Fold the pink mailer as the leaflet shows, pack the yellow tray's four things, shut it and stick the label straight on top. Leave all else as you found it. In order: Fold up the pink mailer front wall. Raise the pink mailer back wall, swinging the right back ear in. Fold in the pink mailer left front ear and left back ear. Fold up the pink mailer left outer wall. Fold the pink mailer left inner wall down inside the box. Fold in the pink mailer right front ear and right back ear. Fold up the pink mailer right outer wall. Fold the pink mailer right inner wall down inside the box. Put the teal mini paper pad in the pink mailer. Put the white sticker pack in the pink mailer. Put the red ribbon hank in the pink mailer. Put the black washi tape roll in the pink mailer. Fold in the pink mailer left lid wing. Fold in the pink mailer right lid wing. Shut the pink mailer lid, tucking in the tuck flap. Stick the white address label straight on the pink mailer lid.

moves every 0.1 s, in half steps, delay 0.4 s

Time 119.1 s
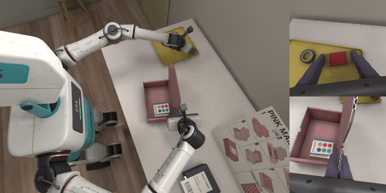C568 R531692310494579561599500510003e485641212 L566713421552574543564500423074e456651394

L500496500
L500464500
L500434500
L500448500
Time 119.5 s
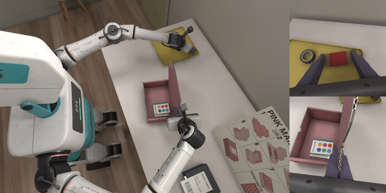C568 R531692310494579561599500510003e485641212 L566713421552574543564500423072e457651393

hold
hold
L500500500
L495496498
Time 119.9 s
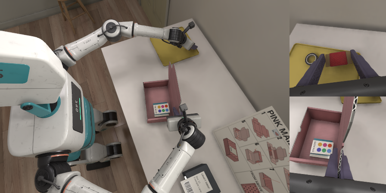C568 R531692310494579561599500510003e485641212 L565704421552574543564500423071e456647394

L472490490500504500500
L448484479500508500500
L432482475500510500500e439452565
L419480467500512500500e431452564
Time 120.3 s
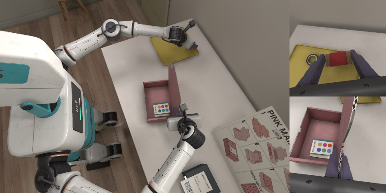C568 R531692310494579561599500510003e485641212 L565704421552574543564500423071e456646394

L402476459497512501500e417458566
L390472456497514501500e412468562
L389472454499516502500e411476555
L394474443499516502500
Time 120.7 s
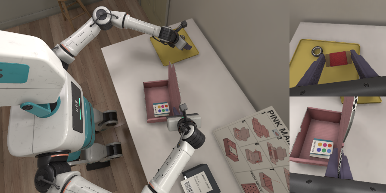C568 R531692310494579561599500510003e485641212 L551700416555574539558500418071e442636408

L405476428499516502500
L426484409501518503500
L451492393501518503500e503478488
L473496381499516502500e532470471
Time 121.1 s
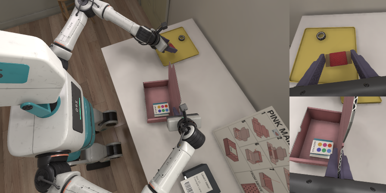C568 R531692310494579561599500510003e485641212 L528694405560574532548499412071e423631420

L489500375499516502500e551472459
L495504376499516502500e559474449
L497504377499516502500e562478442
L497502377499516502500e560478437
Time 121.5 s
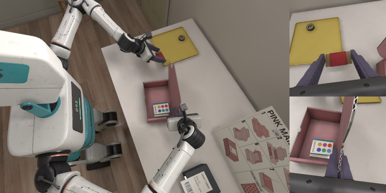C568 R531692310494579561599500510003e485641212 L516691386563574525538500407071e420628421

L497502377500516500500e558482432
L497502377498516499500e555486428
L497504377498516499500e552490425
L500514384498516499500e551498424
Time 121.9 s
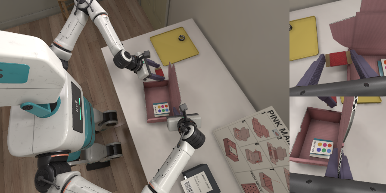C568 R531692310494579561599500510003e485641212 L515691358565574518526500404071e432622410

L505528398500514500500e546510429
L514550434e540526448
L520572474497504501500e533540475
L517568496
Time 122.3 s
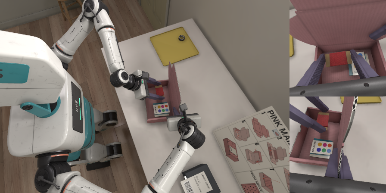C568 R531692310494579561599500510003e485641212 L514693328567574509514500401071e448619389

L507550503498502499512
L501526503
L499508502
hold
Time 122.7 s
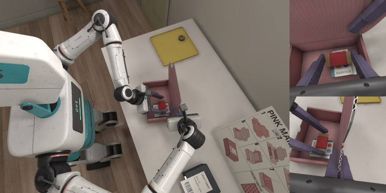C568 R531692310494579561599500510003e485641212 L518706319566575506510500400071e456626381

hold
hold
hold
hold
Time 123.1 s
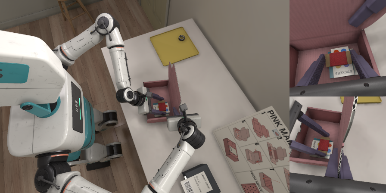C568 R531692310494579561599500510003e485641212 L518710319567574506509499400077e456628382

hold
L490448498
L481404505500498500471e466444513
L482414540502496501500
L494450583501496503500
L505476609500494504500
L507490619499492506500e444508583
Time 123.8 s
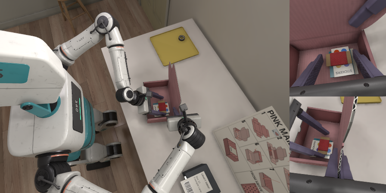C568 R531692310494579561599500510003e485641212 L517702319567574506509499400083e453622383

L509496620500492504500e440510578
L508498621500492504500e440518572
L510498622500492504500e442522564
L515498620500492504500e446526555
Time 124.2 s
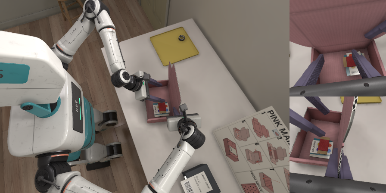C568 R531692310494579561599500510003e485641212 L516692338565576508513500401056e441621401

L522502619500492504500e456526542
L532508617500492504500e467524531
L541514612501492503500e482524521
L549518609501492503500e498522510
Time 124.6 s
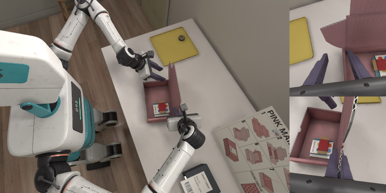C568 R531692310494579561599500510003e485641212 L518691365562578511519500402054e428626415

L554520606500492504500
L559520604498492504500
L561522601499492502500
L561522601501494503500
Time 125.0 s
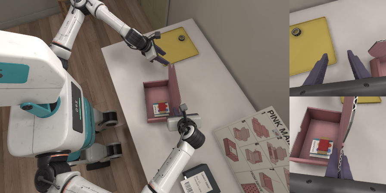C568 R531692310494579561599500510003e485641212 L526693390558580514524500403054e423631420

L561520601501494503500
L557520599499492502500
L547518582499494502500
L541512561502496501500
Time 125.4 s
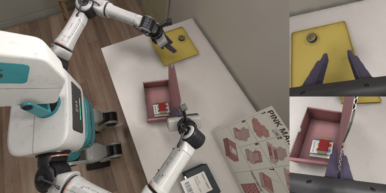C568 R531692310494579561599500510003e485641212 L537698411555582517529500404054e427635420

L538510554502496501500
L529510543
L515506520
hold
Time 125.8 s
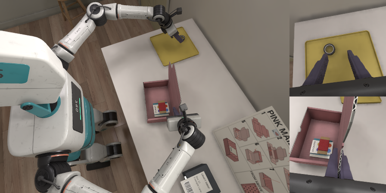C568 R531692310494579561599500510003e485641212 L548702432552584518534500406054e439642414

L503498499
hold
hold
L501520498
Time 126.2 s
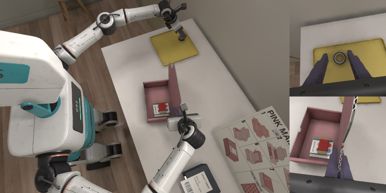C568 R531692310494579561599500510003e485641212 L554704441551584519535500406054e448648405

L503538499
L504546500
L505540498498500499500
L501524498
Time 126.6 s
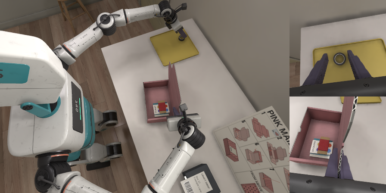C568 R531692310494579561599500510003e485641212 L554704441551584520535501406054e448648405

L500508500
hold
L500502500499500502497
hold
